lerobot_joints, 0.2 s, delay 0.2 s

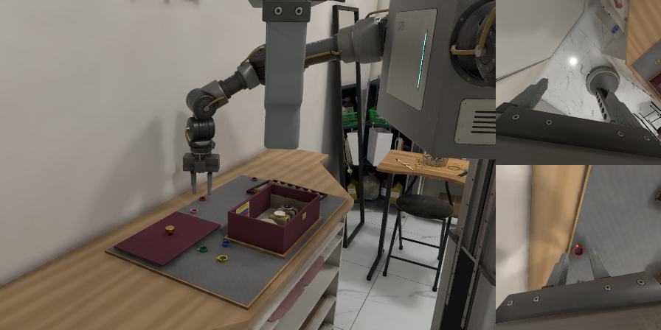R joints 76 32 -112 54 -59 7 26, 595 -402 42, 0 0 -100, -100 0 0, 37. L joints -9 136 8 108 -68 41 123, 396 511 492, 0 0 -100, 0 -100 0, 110. Torso joints 870. Base. Camera 408 815 552, 3 -95 -32, -100 -4 2
{"right_j1.pos": 75.9, "right_j2.pos": 32.5, "right_j3.pos": -112.1, "right_j4.pos": 53.9, "right_j5.pos": -58.8, "right_j6.pos": 6.8, "right_j7.pos": 26.0, "right_grip.pos": 34, "left_j1.pos": -9.0, "left_j2.pos": 136.2, "left_j3.pos": 7.6, "left_j4.pos": 107.7, "left_j5.pos": -68.3, "left_j6.pos": 41.3, "left_j7.pos": 123.1, "left_grip.pos": 100, "t1.pos": 870.4, "forward.pos": 0.0, "left.pos": 0.0, "turn_left.pos": 0.0}

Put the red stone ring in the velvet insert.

{"right_j1.pos": 73.8, "right_j2.pos": 31.0, "right_j3.pos": -112.5, "right_j4.pos": 50.5, "right_j5.pos": -57.2, "right_j6.pos": 7.6, "right_j7.pos": 24.8, "right_grip.pos": 34, "left_j1.pos": -9.0, "left_j2.pos": 136.2, "left_j3.pos": 7.6, "left_j4.pos": 107.8, "left_j5.pos": -68.3, "left_j6.pos": 41.3, "left_j7.pos": 123.1, "left_grip.pos": 100, "t1.pos": 870.4, "forward.pos": 0.0, "left.pos": 0.0, "turn_left.pos": 0.0}
